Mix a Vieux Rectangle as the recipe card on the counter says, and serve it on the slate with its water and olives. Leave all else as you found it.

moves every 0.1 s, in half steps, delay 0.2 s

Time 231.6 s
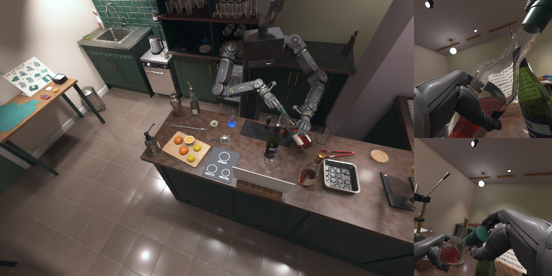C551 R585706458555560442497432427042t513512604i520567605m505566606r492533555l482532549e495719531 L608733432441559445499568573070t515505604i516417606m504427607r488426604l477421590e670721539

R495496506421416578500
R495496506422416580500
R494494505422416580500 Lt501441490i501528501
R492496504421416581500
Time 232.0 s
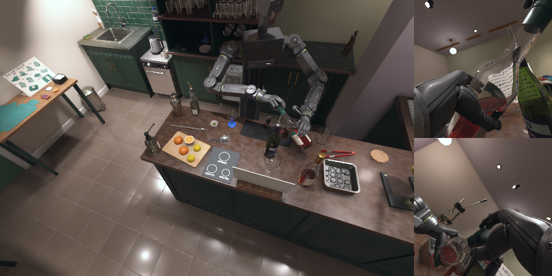C551 R586706458556559441556421474042t513512604i520567605m505566606r492534556l482532550e483697527 L608733432441559445500568573070t514505604i516417606m504427607r488426604l477421590e670721539

R492496504423416582500e547374465
R495498504422416584500e562396469
R496498505422418584500
R496498505423418582500
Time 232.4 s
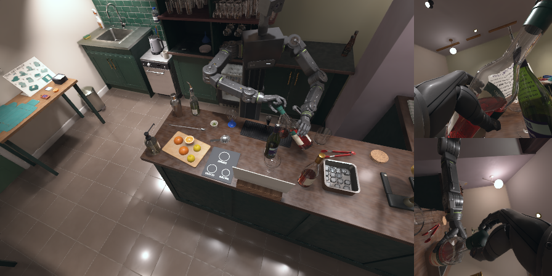C551 R585706458557558442582458538042t513512604i520567605m505566606r492534556l482532550e488675522 L608733432441559445500568573070t513505604i517417606m504426607r488426604l477421590e670721539

R498498506423418582500
R498498506423418582500
R498498506423418582500
R498498506426422578500t500504500i500496500m500495499
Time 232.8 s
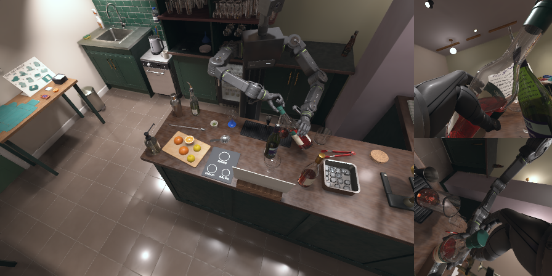C551 R585706458556559442558522579042t513512604i520567605m505566606r492534556l482532550e500662519 L608733432441559445500568573070t513505604i517417606m504426607r488426604l477421590e670721539

R498498506437434566500t500505500i500495500m500494499
R500496507452450549500t500505500i500495500
R500498507472470529500t500504500i500495500m500495500
Rt500504500i500495500m500496500
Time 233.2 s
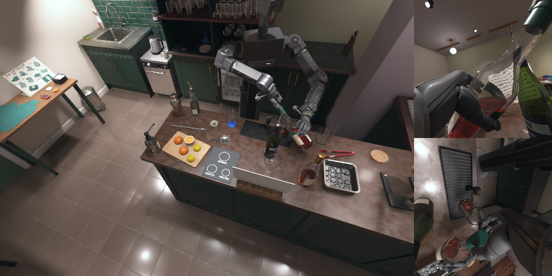C551 R585706458556560442503568573035t513515604i520563605m505562605r492534556l482532550e510652519 L608733432441559445499568573070t513505604i517417606m504426607r488426604l477421590e670721539

Rt500501500i500495500m500496500
R496498505t499499500i500495500
Ri500495500m500501500e507498500
Ri500497500
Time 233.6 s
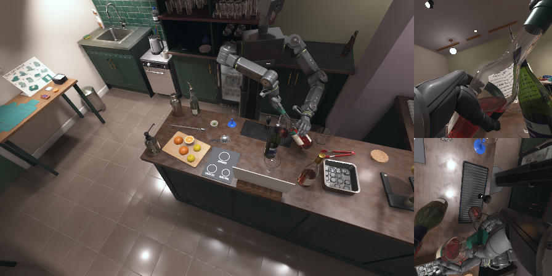C551 R585706458555560442490574567029t513517605i520558605m505558605r492534556l482532550e511651519 L608733432441559445500568573070t513505604i517417606m504426607r488426604l477421590e670721539

Rt500507499i500499499m500498499r500500499
Rt501511498i499498499m500495499r500500498l500500498
Rt501509499m500496499r500500497
Rt500508499i499496499l501500498
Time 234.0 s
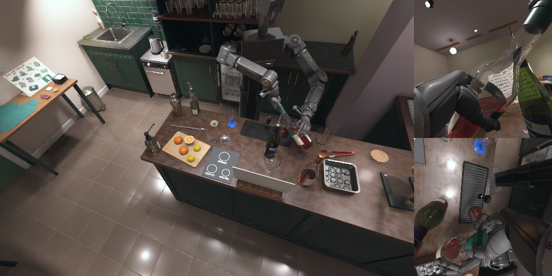C551 R585706458556560442490573567028t513517604i520556605m505558605r492534555l482532550e512650519 L608733432441559445499568573070t513505604i517417606m504426607r488426604l477421590e670721539

Rt500509499i500495499m500496499r500500498l501501498
Rt500510498m500495499r500500498
Rr500500498l500500498
Rt500511498i499494499m500494499r500500498l500500498
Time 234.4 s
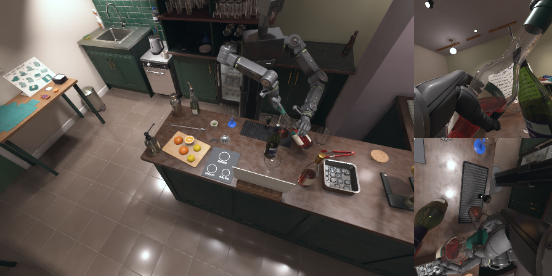C551 R585706458556560442490573567026t513518605i520556605m505557605r492533552l483533547e512650519 L608733432441559445500568573070t513505604i517417606m504426607r488426604l477421590e670721539

R498498506m500494498r500500498
hold
R498498506r500501498l500501498
hold
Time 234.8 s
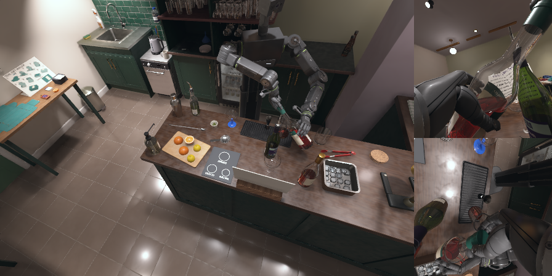C551 R585706458556560442491573567026t513518605i520556605m505557605r492533550l482533545e512650519 L608733432441558445500568573070t513505604i517417606m504426607r488426604l477421590e670721539

hold
hold
Rr500501499l500501499
hold
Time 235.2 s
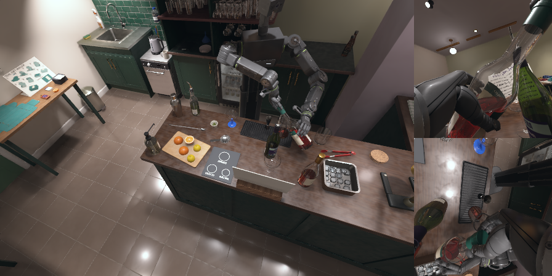C551 R585706458556560442491573567026t513518605i520556605m505557605r492534548l482534543e512650520 L608733432440558445500568573070t513505604i517417606m504426607r488426604l477421590e670721539

hold
hold
Rr499501499
hold
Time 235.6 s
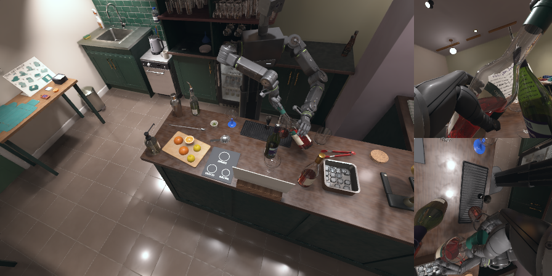C551 R585706458556560442491573567026t513518605i520556605m505557605r492535548l482535543e512650520 L608733432440558445500568573070t513505604i517417606m504426607r488426604l477421590e670721539

hold
hold
hold
hold
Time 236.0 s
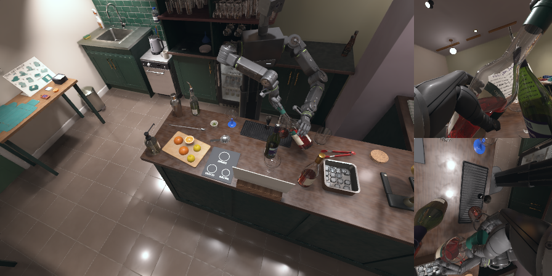C551 R585706458556560442491573567026t513518605i520556605m505557605r491536547l482535542e512650520 L608733432440558445500568573070t513505604i517418606m504426607r488426604l477421590e670721539

hold
Li501527501m499518496
hold
hold
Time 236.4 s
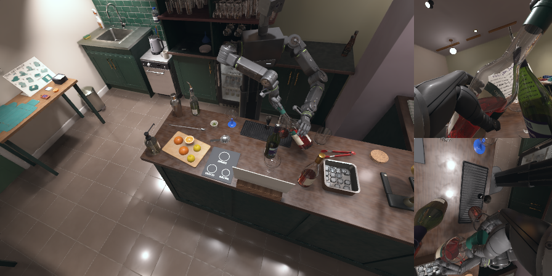C551 R585706458556560442491573567026t513518605i520556605m505557605r491536547l482535542e512650520 L608733432440558445500568573070t513505604i517418606m504426607r488426604l477421590e670721539

hold
hold
hold
hold
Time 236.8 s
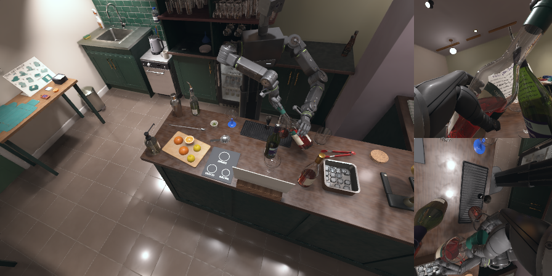C551 R585706458556560442491573567026t513518605i520556605m505557605r491536547l482535542e512650520 L608733432440558445500568573070t513505604i517417606m504426607r488426604l477421590e670721539

hold
hold
hold
hold
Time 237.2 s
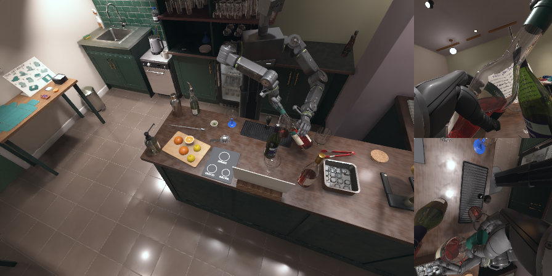C551 R585706458556560442491573567026t513518605i520556605m505557605r491536547l482535542e512650520 L608733432440558445500568573070t513505604i517417606m504426607r488426604l477421590e670721539

hold
hold
hold
hold
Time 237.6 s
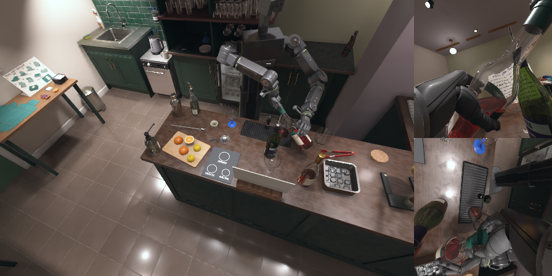C551 R585706458556560442491573567026t513518605i520556605m505557605r491536547l482535542e512650520 L608733432440558445500568573070t513505604i517417606m504426607r488426604l477421590e670721539

hold
hold
hold
hold
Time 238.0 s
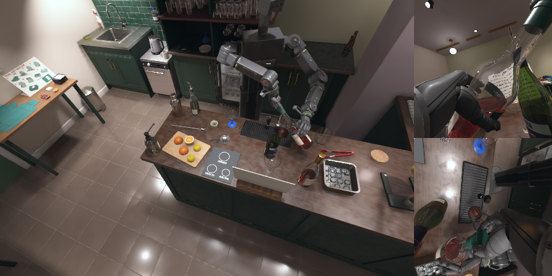C551 R585706458556560442491573567026t513518605i520556605m505557605r491536547l482535542e512650520 L608733432440558445500568573070t513505604i517417606m504426607r488426604l477421590e670721539

hold
hold
hold
hold
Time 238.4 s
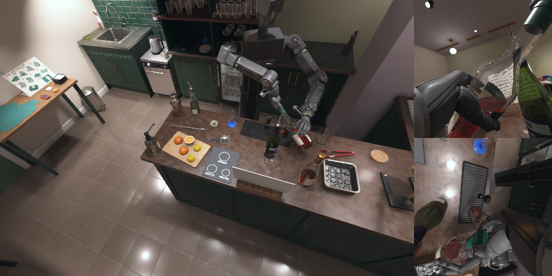C551 R585706458556560442491573567026t513518605i520556605m505557605r491536547l482535542e512650520 L608733432440558445500568573070t513505604i517417606m504426607r488426604l477421590e670721539

hold
hold
hold
hold
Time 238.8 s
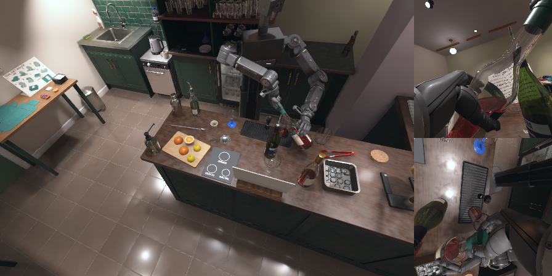C551 R585706458556560442491573567026t513518605i520556605m505557605r491536547l482535542e512650520 L608733432440558445500568573070t513505604i517417606m504426607r488426604l477421590e670721539

hold
hold
hold
hold
